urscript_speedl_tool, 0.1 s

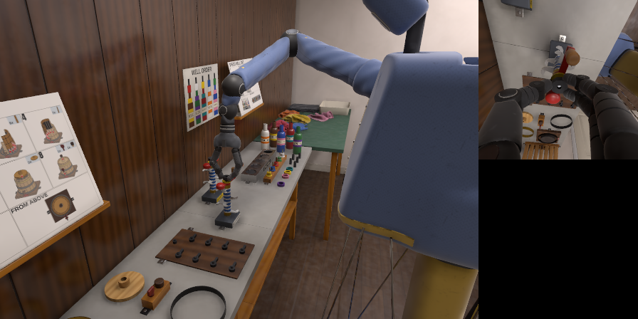R -60 517 1155, -5 98 -19, 97 0 -24, 18, tips 0 -22 176, 15 17 177, -15 20 177. Base. Camera 736, 0 36 93, 100 1 0

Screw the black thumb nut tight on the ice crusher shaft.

speedl(in_tool([-0.015, 0.000, 0.002, 0.00, 0.00, 0.00]), a=5)
rq_move(249)
set_thumb([0.000, 0.000, 0.000])
set_index([0.000, 0.000, 0.000])
set_middle([0.000, 0.000, 0.000])
set_base([0.000, 0.000, 0.00])
